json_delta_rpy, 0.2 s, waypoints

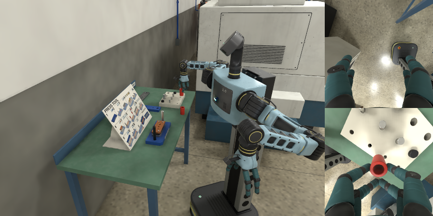R 86 -631 971, 0 -1 -100, 7 -100 1, 27, tips 18 -22 131, 19 21 131, -19 6 126, -19 -6 126. L 298 482 1080, 0 0 -100, 0 -100 0, 112, tips 19 66 131, 19 -66 131, -19 -66 131, -19 66 131. Base. Camera 763 1004 1738, -25 -85 -47, -95 30 -3

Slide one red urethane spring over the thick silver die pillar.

{"right": {"position": {"x": 0.9, "y": -0.1, "z": -0.2}, "rotation": {"roll": 0.1, "pitch": -0.1, "yaw": 0.0}, "grip": 0.11, "thumb": {"thumb_x": 0.0, "thumb_y": 15.8, "thumb_z": -5.4}, "index": {"index_x": 0.0, "index_y": -26.0, "index_z": -11.0}, "middle": {"middle_x": 0.0, "middle_y": -9.0, "middle_z": -5.0}, "ring": {"ring_x": 0.0, "ring_y": 9.1, "ring_z": -5.0}}, "left": {"position": {"x": 0.7, "y": -0.2, "z": 0.1}}, "base": {"forward": 5.5, "left": 50.4, "turn_left": 4.3}}
